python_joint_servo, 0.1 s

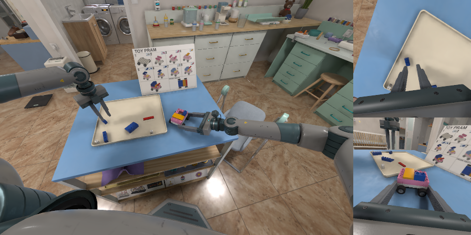R joints 70 35 -104 103 -29 0 -84, 593 68 821, 25 91 -34, 96 -26 0, 95. L joints 92 77 -100 109 -92 82 94, 502 500 861, 0 0 -100, 88 -48 0, 30. Torso joints 655. Base. Head 12 49. Camera 131 18 1377, 64 13 -75, 20 -98 0
right.servo_j([1.227, 0.612, -1.817, 1.806, -0.510, 0.003, -1.463])
right.gripper.move(0.095)
left.servo_j([1.603, 1.341, -1.742, 1.902, -1.610, 1.430, 1.634])
left.gripper.move(0.030)
torso.move(0.655)
base.move(0.000, 0.000, 0.000)
head.move(0.202, 0.851)

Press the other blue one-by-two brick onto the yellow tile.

right.servo_j([1.230, 0.610, -1.822, 1.805, -0.509, -0.002, -1.462])
right.gripper.move(0.085)
left.servo_j([1.597, 1.371, -1.735, 1.878, -1.613, 1.438, 1.650])
